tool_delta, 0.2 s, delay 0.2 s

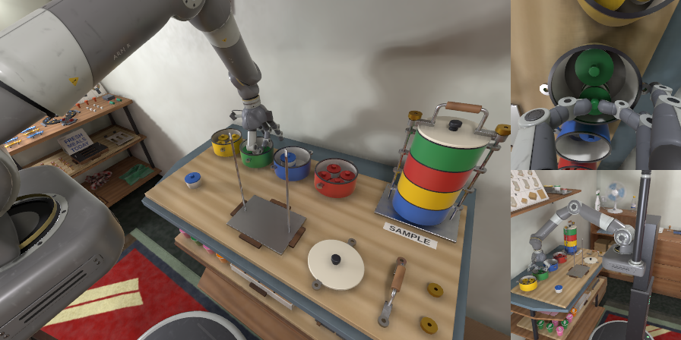R -26 509 766, 12 99 -6, 47 0 88, 9, tips 0 -19 157, 30 98 175, 0 13 160, -30 96 176. Base. Camera 582, -7 62 78, 99 11 0

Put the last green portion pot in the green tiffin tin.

R500500500500500500505t500497500i500500500m500503500r500500500 B500500500
